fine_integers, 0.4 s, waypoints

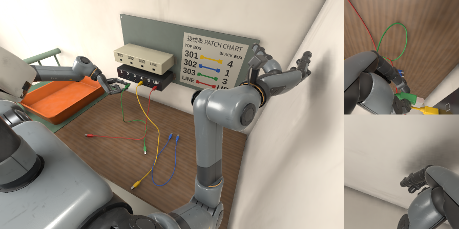R 564 -267 581, 89 37 26, 40 -91 -12, 96, tips 17 -13 122, 29 106 123, 6 107 125, -18 107 121. L 555 348 233, 75 -66 -8, 37 31 87, 1, tips 15 -33 123, 24 -56 125, 6 -45 63, -14 -43 57. Base. Camera 81 -277 733, 61 40 -68, 58 -81 5
56447,-26654,58125,-16861,-2278,-21474,9600,1685,-1272,12193,2906,10597,12349,560,10701,12461,-1797,10680,12108,55515,34760,23305,12986,10371,2610,122,1549,-3256,12302,2424,-5550,12495,560,-4504,6332,-1352,-4252,5693,0,0,0

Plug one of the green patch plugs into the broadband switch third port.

56426,-26674,58121,-16862,-2276,-21474,9600,1682,-1267,12194,2905,10594,12350,560,10697,12462,-1797,10676,12109,58287,35094,23397,13013,10442,1791,0,1853,-4626,11871,2335,-4080,11824,560,-4507,6324,-1341,-4256,5686,-5,1,0
